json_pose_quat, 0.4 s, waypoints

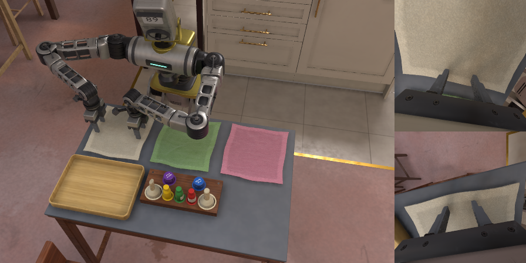R 320 -227 28, 0 0 -100, -99 -10 0, 52. L 299 -35 29, -1 0 -100, -100 -10 1, 52. Base. Camera 1197 575 1300, -59 -23 -77, -32 95 -3
{"right": {"position": [0.320, -0.227, 0.028], "rotation": [0.000, -0.742, 0.670, 0.001], "gripper": 0.052}, "left": {"position": [0.299, -0.035, 0.029], "rotation": [0.001, 0.740, -0.672, -0.004], "gripper": 0.052}, "base": [0.000, 0.000, 0.000]}

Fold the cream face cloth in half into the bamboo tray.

{"right": {"position": [0.320, -0.227, 0.016], "rotation": [0.001, -0.739, 0.673, 0.000]}, "left": {"position": [0.302, -0.036, 0.021], "rotation": [0.004, 0.740, -0.672, 0.003]}}
